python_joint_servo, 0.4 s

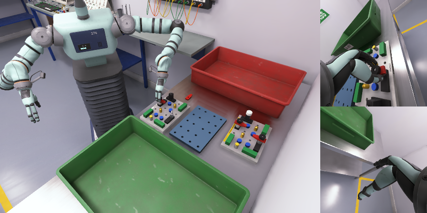R joints 37 54 -7 121 85 -117 77, 509 -291 192, 0 0 -100, 100 0 0, 81, tips 13 -10 103, 18 89 104, 3 90 105. L joints 42 85 -50 118 75 -45 37, 471 298 74, -1 1 -100, -88 47 1, 34, tips 13 -16 105, 20 -63 105, 6 -62 106. Torso joints 201. Base. Camera 1290 37 783, -71 23 -67, 33 94 -3
right.servo_j([0.646, 0.950, -0.117, 2.110, 1.482, -2.038, 1.343])
right.gripper.move(0.081)
right.move_thumb(0.013, -0.010, 0.103)
right.move_index(0.018, 0.089, 0.104)
right.move_middle(0.003, 0.090, 0.105)
left.servo_j([0.727, 1.484, -0.875, 2.054, 1.301, -0.787, 0.644])
left.gripper.move(0.034)
left.move_thumb(0.013, -0.016, 0.105)
left.move_index(0.020, -0.063, 0.105)
left.move_middle(0.006, -0.062, 0.106)
torso.move(0.201)
base.move(0.000, 0.000, 0.000)

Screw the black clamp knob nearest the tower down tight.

right.servo_j([0.649, 0.952, -0.116, 2.111, 1.486, -2.041, 1.345])
left.servo_j([0.729, 1.278, -0.815, 2.188, 1.075, -1.653, 1.978])
left.gripper.move(0.035)
left.move_thumb(0.012, -0.016, 0.105)
left.move_middle(0.006, -0.062, 0.105)
